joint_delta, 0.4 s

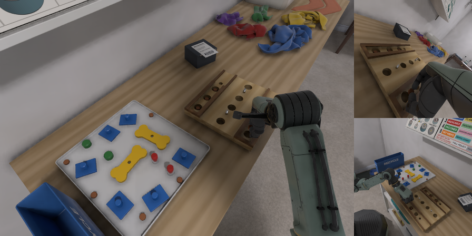R joints 37 4 118 -14 -87 19, 463 -323 61, 0 0 -100, 50 -86 0, 3, tips 22 39 129, 24 69 131, 8 53 83, -13 49 74. Torso joints 609. Base. Camera 362 101 573, 47 -42 -78, -69 -72 -3

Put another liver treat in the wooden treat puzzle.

R502486481500532506497t501502499i500498499m500500500r500499501 B500500500
